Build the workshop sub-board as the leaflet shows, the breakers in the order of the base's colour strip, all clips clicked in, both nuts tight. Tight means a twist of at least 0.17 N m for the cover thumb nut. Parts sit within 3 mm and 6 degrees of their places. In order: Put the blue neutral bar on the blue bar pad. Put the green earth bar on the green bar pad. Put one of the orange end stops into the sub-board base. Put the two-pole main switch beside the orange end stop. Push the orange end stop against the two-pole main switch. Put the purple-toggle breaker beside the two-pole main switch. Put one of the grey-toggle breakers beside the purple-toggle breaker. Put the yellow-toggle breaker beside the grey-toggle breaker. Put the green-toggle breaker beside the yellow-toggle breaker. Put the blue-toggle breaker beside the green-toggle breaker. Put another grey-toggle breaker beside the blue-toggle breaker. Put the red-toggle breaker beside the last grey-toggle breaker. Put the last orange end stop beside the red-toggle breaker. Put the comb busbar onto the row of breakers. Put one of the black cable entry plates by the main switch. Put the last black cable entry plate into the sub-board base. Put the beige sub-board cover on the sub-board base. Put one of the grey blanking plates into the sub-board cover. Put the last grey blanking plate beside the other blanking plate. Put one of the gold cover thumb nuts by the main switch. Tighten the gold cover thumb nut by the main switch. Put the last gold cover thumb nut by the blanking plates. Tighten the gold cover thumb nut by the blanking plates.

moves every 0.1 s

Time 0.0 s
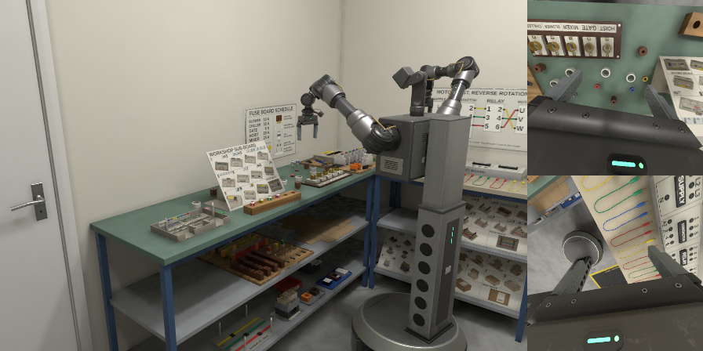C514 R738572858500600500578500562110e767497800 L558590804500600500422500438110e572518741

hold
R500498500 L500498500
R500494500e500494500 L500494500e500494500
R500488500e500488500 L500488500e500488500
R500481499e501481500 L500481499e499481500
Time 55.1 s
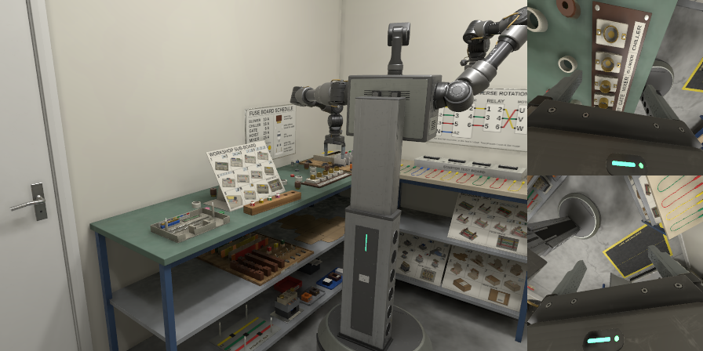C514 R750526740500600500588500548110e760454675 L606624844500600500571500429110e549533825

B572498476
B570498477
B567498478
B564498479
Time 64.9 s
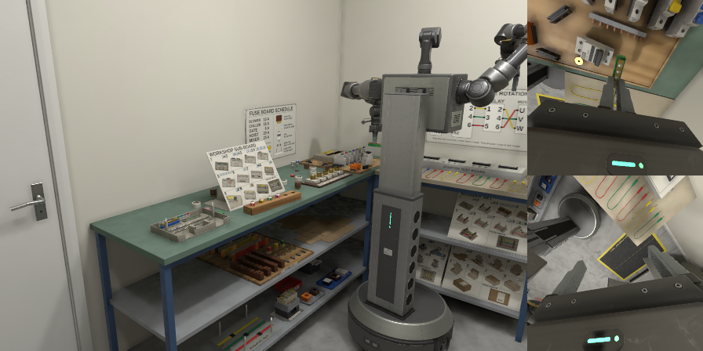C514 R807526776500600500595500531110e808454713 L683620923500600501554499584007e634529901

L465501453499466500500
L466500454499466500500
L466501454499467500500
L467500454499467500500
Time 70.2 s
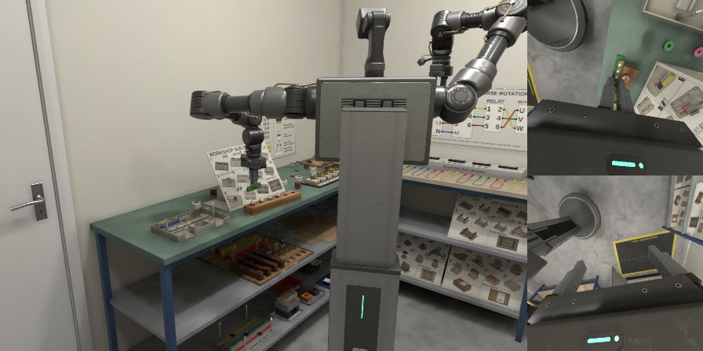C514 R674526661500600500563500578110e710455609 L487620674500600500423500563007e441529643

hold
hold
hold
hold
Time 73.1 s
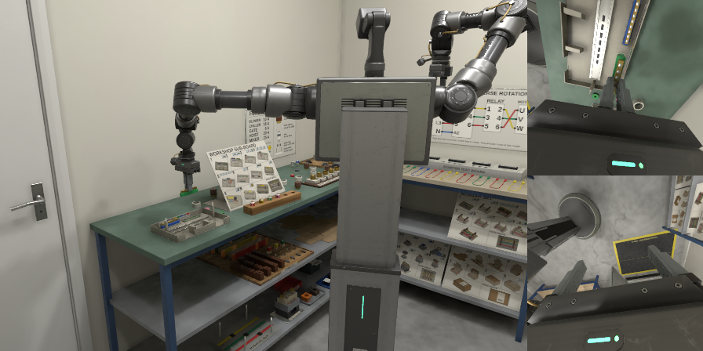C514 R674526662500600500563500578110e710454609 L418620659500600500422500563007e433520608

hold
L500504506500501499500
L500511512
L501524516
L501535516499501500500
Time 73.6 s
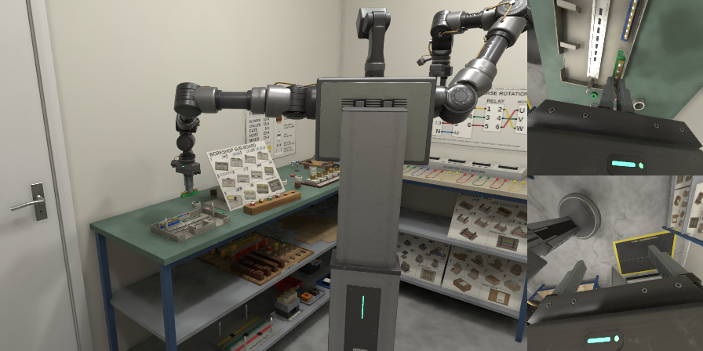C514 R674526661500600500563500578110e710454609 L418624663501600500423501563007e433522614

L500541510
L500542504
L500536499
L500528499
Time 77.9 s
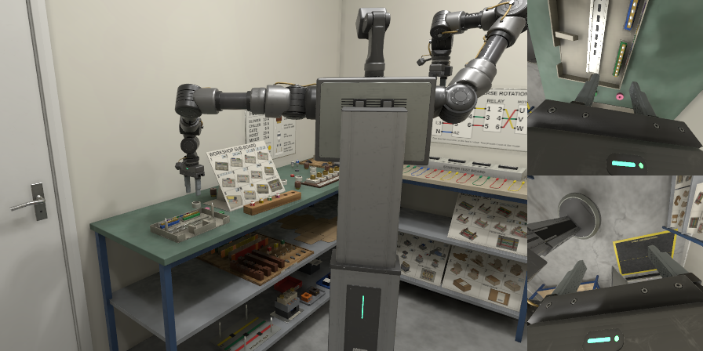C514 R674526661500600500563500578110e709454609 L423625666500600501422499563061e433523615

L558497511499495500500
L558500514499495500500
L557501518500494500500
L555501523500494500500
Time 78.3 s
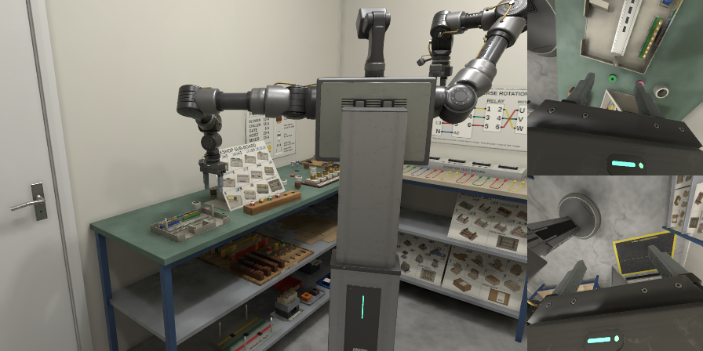C514 R674526662500600500563500578110e709454609 L443624670499600500419499558070e434524620

L552500529500494499500
L548500534500494499500
L545500539500494500500
L543500541500494500500
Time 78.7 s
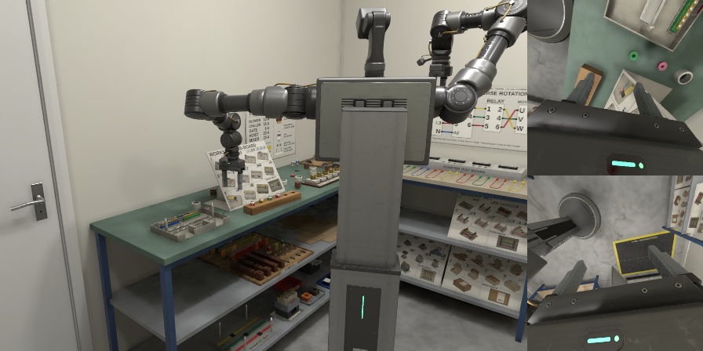C514 R674526662500600500563500578110e709454609 L465624684500600500413499550070e438528637

L543500543500494500500e523509553
L543500541500494500500
L542499541500495500500
L543500541500495500500
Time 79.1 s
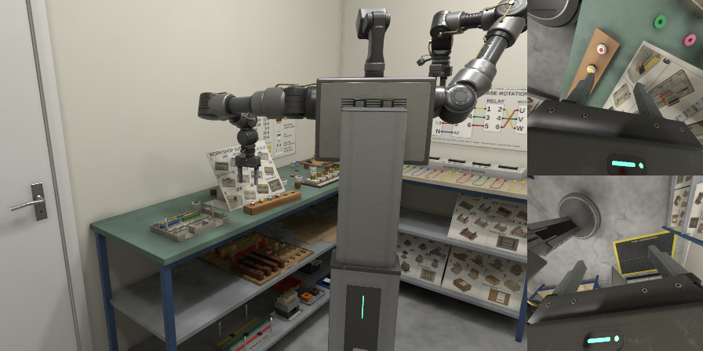C514 R674526662500600500563500578110e709455609 L482624700500600500410500543070e448532656

L543500542500494500500
L543500542500494500500
L543500542500494500500e540500541
L542500541500494500500e544495541
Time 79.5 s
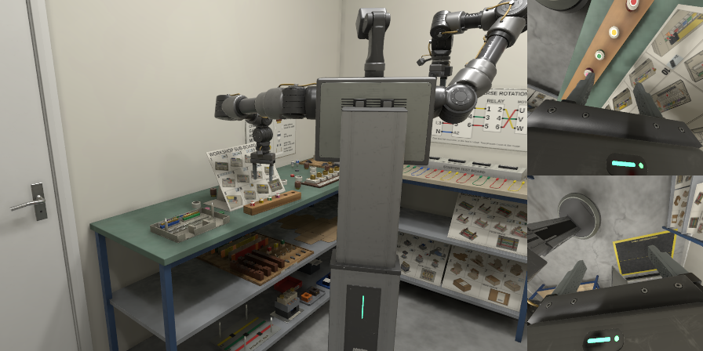C514 R674526662500600500563500578110e709454609 L497624715500600500407500537070e463534674

L539499539501494500500e542495535
L536499535501495500500
L527500525
L517500516500498500500
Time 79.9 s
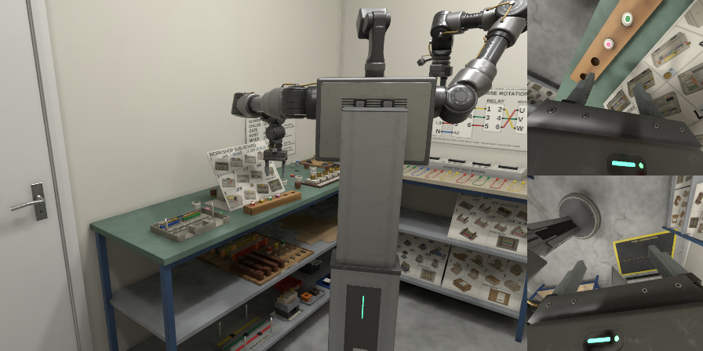C514 R674526662500600500563500578110e709454609 L513624730500600500404500529070e479533686

L507500507
hold
hold
hold
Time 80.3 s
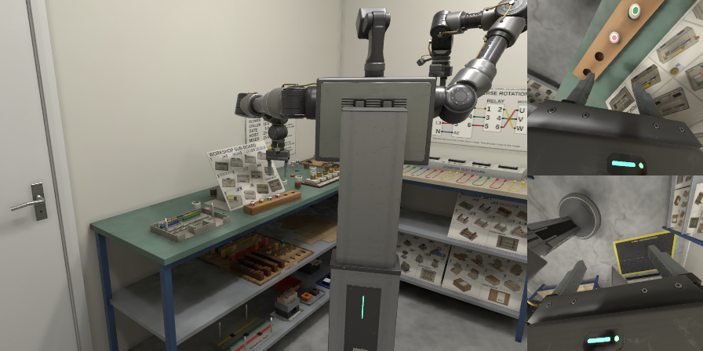C514 R674526662500600500563500578110e709454609 L515624732500600500404500528070e481533688

hold
B502500499
B507500497
B515500493
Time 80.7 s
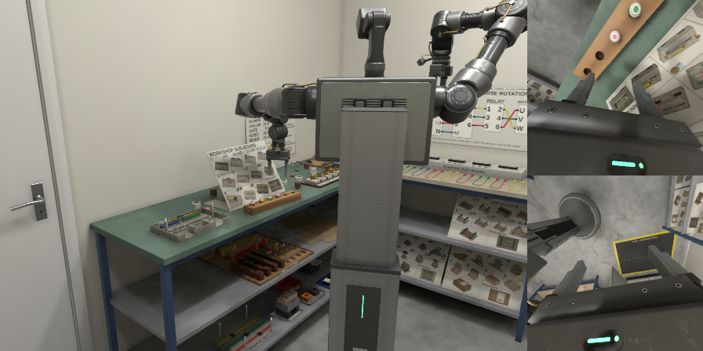C514 R674526662500600500563500578110e710455610 L515624733500600500404500528070e482533689

B524500490
B532500486
B540499483
B547499480
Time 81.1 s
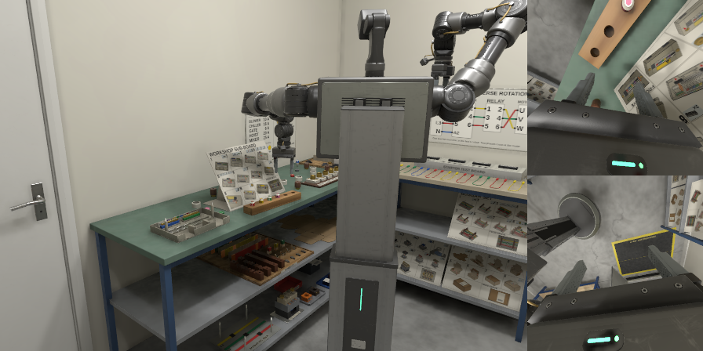C514 R680526670500600500566500575110e714455617 L525624748500600500405500532070e489534705

B553499478
L501501501 B558499476
B563498472
B567498471
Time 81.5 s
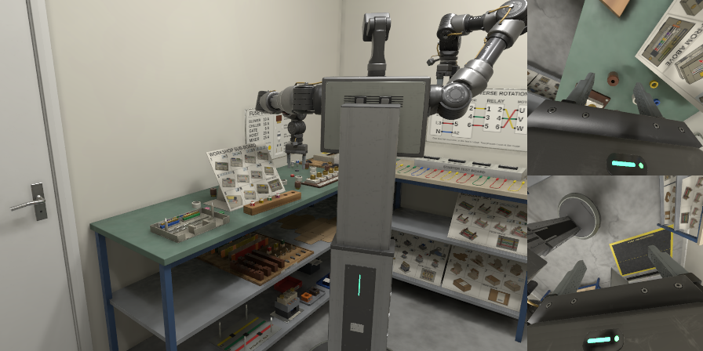C514 R693526686500600500571500570110e723455631 L544624775500600500408500539070e505534735

B569498471
R502501500 B572498470
B574498468
B572498469
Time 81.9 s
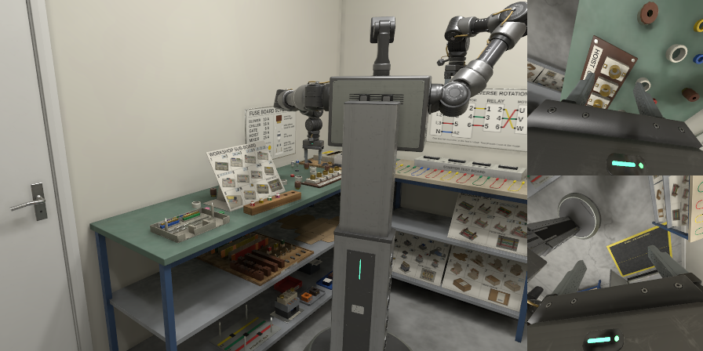C514 R711526705500600500577500564110e736455647 L570624806500600500412500547070e528534769

B571498469
B570498469
B566498472
B562498473
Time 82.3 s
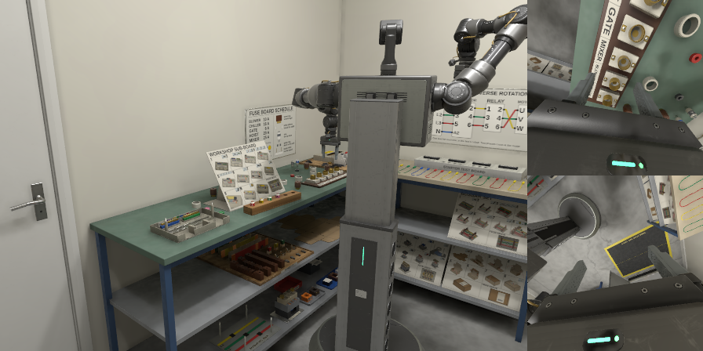C514 R730526722500600500582500557110e749455661 L598625835500600500416500555070e553534802

B557499475
R499499498 B552499479
B546499481
B538499482
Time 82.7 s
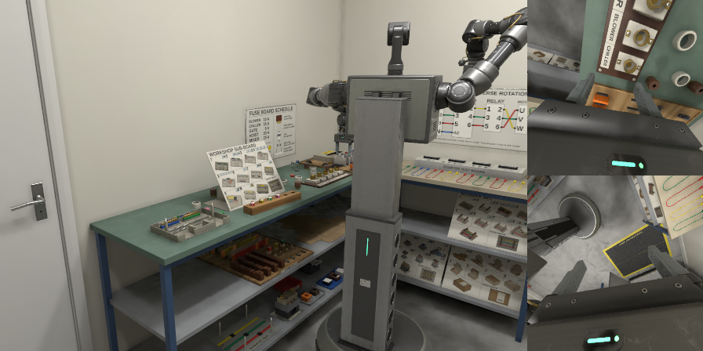C514 R744526732500600500586501552110e760455672 L619625853500600500420500559070e574534825

R499499499 L499499499 B530499487
B522499491
B514500495
B506500498
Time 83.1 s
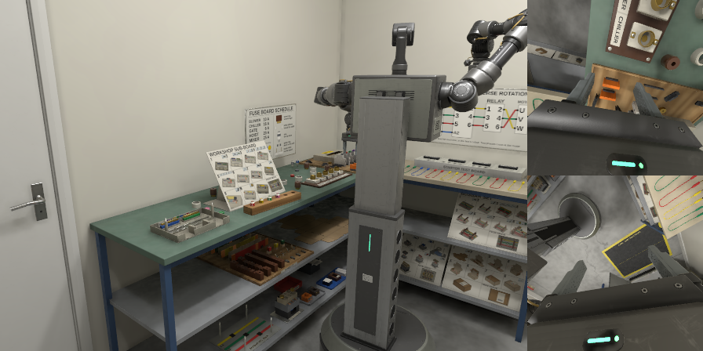C514 R753526739499600499587501549110e765454676 L632625864499600500422500562070e584534835

hold
hold
hold
hold
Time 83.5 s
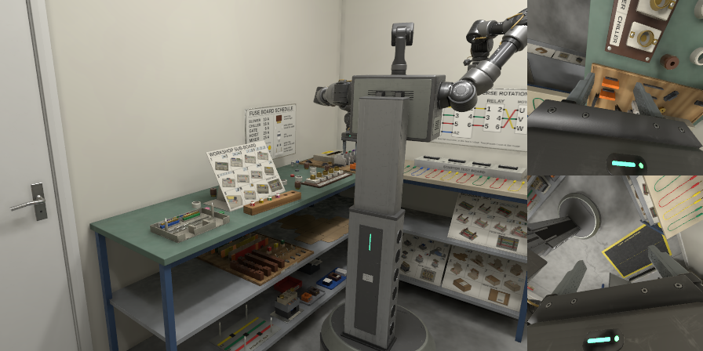C514 R752526738500600500587500549110e765454676 L632624864500600500422500562070e584534835

hold
hold
hold
hold
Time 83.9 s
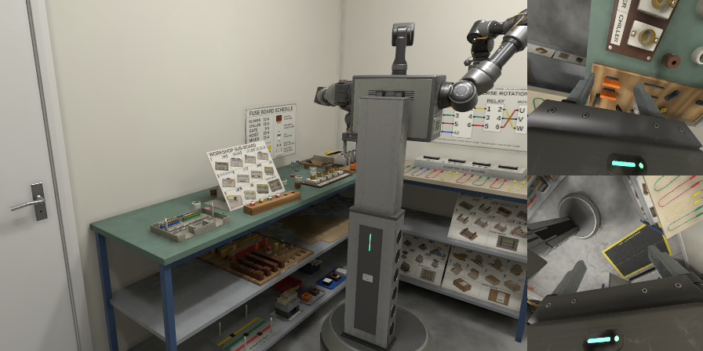C514 R752526738500600500587500548110e765454676 L632624864500600500422500563070e584534835

hold
hold
L503502504
L506504509
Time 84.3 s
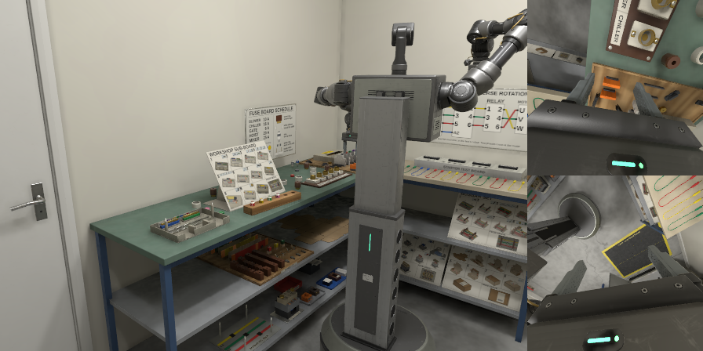C514 R752526738500600500588500548110e765454676 L632624864500600500422500562070e584534835

L513508517500501500500e526499503
L517512523e535500502
L518519525500502500500
L515525520
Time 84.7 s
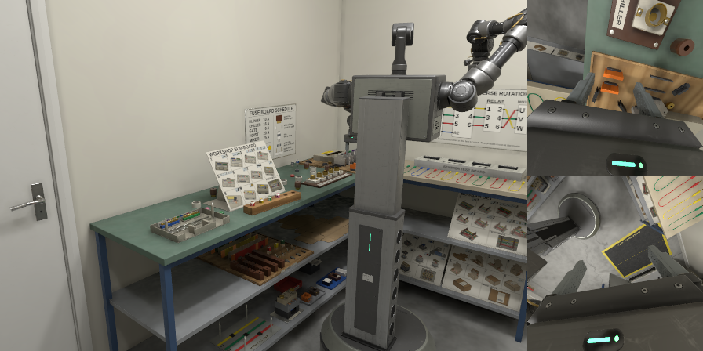C514 R752526738500600500588500548110e765454676 L638629872500600500423500564070e597535836

L509528512
L503527505
L499520500
L499512499
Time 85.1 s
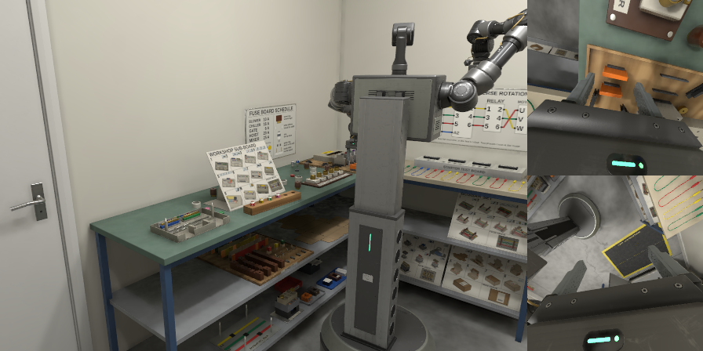C514 R752526738500600500587500548110e765454676 L641640875500600500423500564070e605542834

L500505499
hold
hold
hold
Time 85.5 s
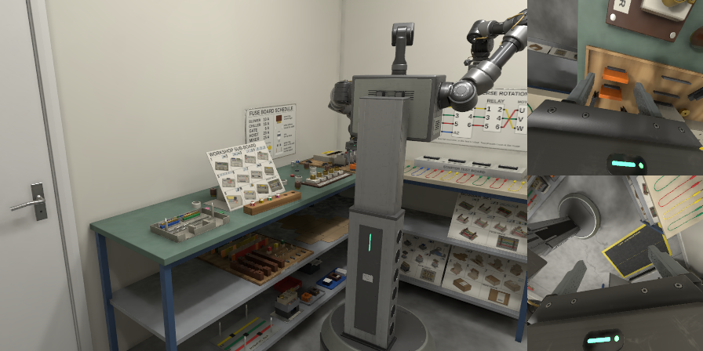C514 R752526738500600500587500548110e765454676 L641641875500600500423500564070e605543834

hold
hold
L500504500
L501509501
L501515500
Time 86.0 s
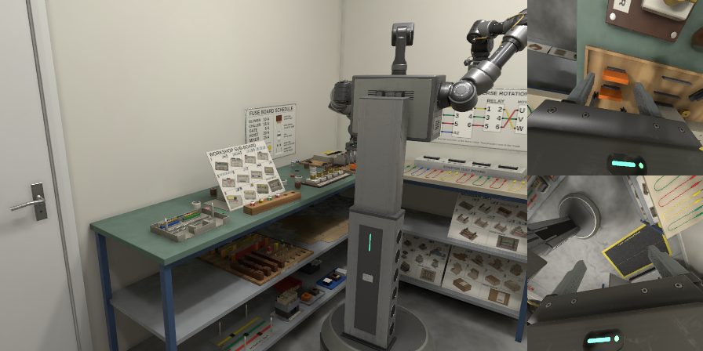C514 R752526738500600500587500548110e765454676 L641642875500600500423500564070e606544834

L501517500
L500515499
L500510500
L500506500
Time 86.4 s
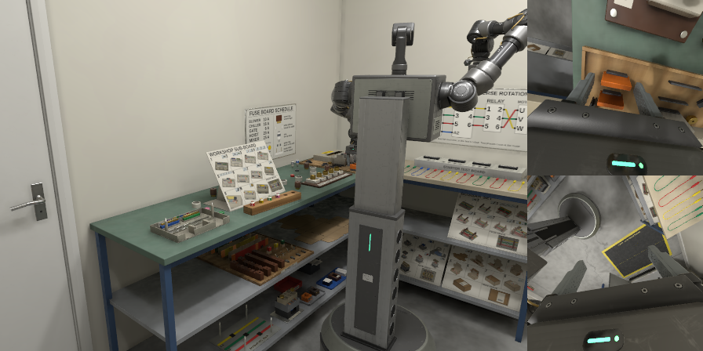C514 R752526738500600500587500548110e765454676 L641648875500600500423500564070e609548832

hold
hold
L500499500500500500460
L500499500500500500460
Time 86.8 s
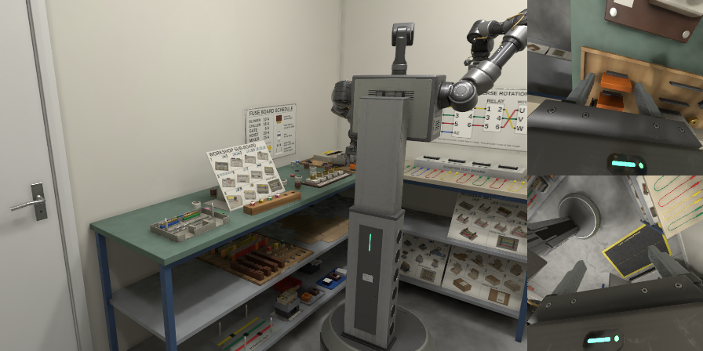C514 R752526738500600500587500548110e765454676 L641649875500600500423500564070e610549832

L500499500500500500460
L499500500500500500460
L499500500500500500460
L500500500500500500490
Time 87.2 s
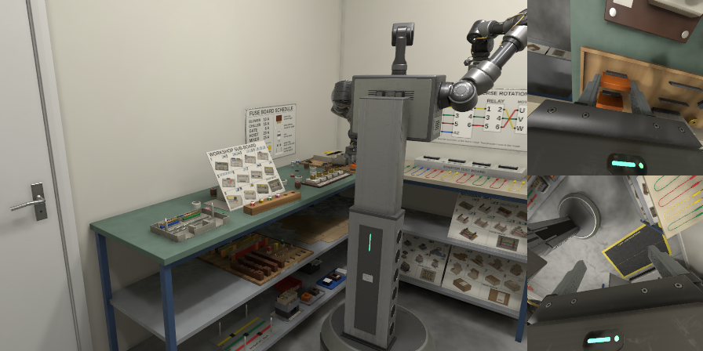C514 R752526738500600500587500548110e765454676 L641649875500600500423500564049e609549832

L500500499500500500490
L500500499500500500490
hold
L500500500
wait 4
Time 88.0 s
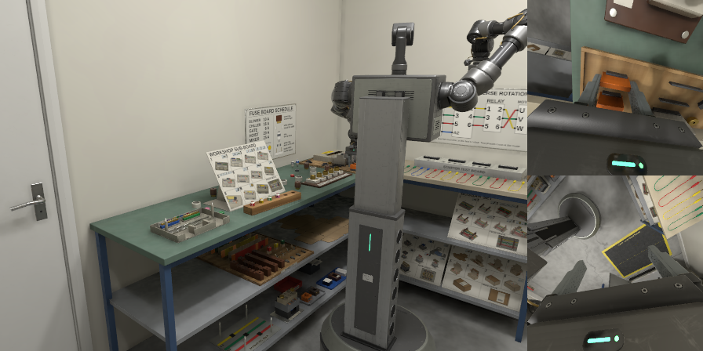C514 R752526738500600500587500548110e765454676 L641649875500600500423500564048e609549832

L500492500
L500482500
L500466501
L500455499
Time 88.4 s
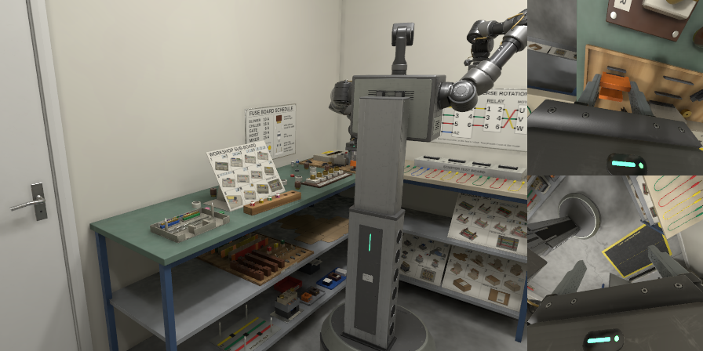C514 R752526738500600500587500548110e765454676 L641640875500600500423500564048e606544834

L499446500e481462507
L497444497500501500500
L486449491500505500500e469460504
L473456482500510500500e454464500
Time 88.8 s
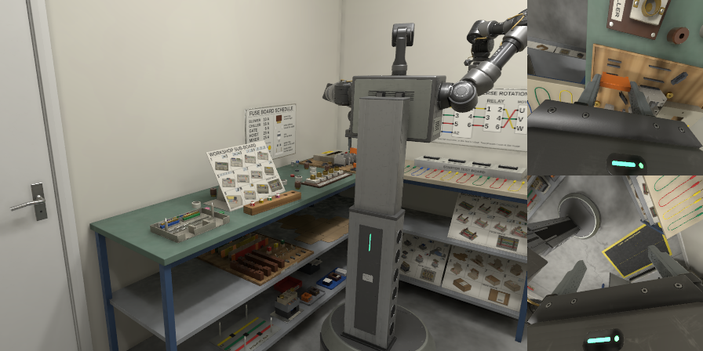C514 R753526738500600500588500548110e765455676 L638619873500600501426499567048e597529836

L461466475499513500500e447467496
L456472471499515500500e443470492
L455474470499515500500
L456475469499515500500
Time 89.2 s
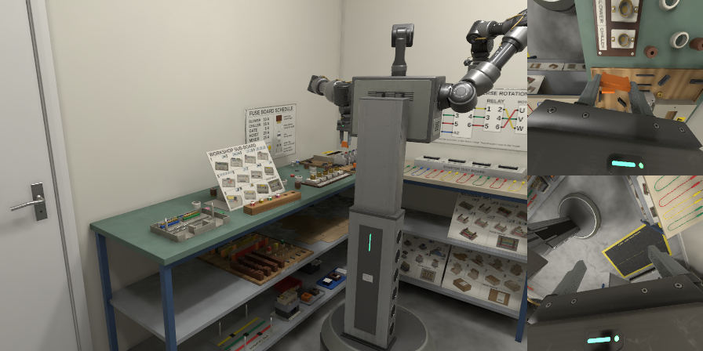C514 R752526738500600500587500548110e765455676 L621608862500600501440500580048e575518834

L460475472499514500500e452482484
L464479476499513500500e460483484
L474485483499510500500
L483492488500506501500
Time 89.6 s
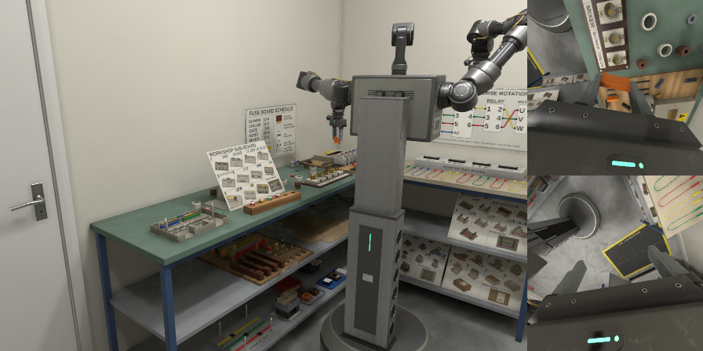C514 R752526738500600500587500548110e766455676 L608600854501600500454500589048e558512828

L493495495
L498498499500501500500
hold
hold
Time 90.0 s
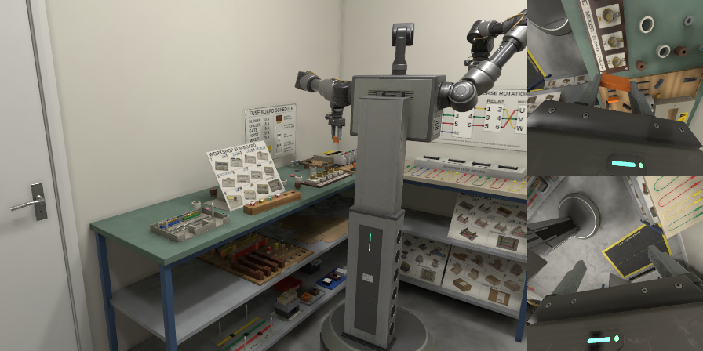C514 R752526738500600500588500548110e765455676 L607599853501600500455500589048e556512827

hold
B498500500
B494500502
L500500499 B487500504
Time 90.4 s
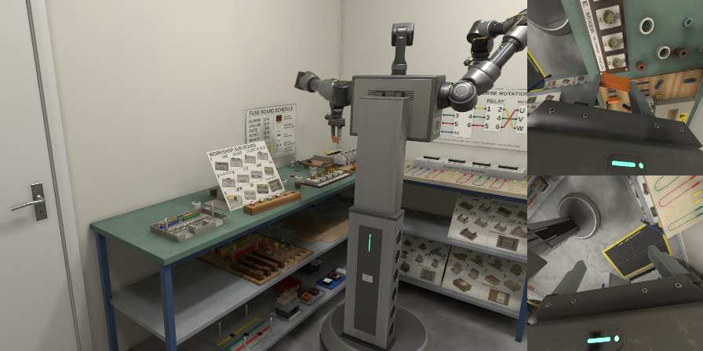C514 R752526738500600500587500549110e765454676 L607599852500600500455500589048e555512826

B479500507
B472500509
B465500512
B459499513
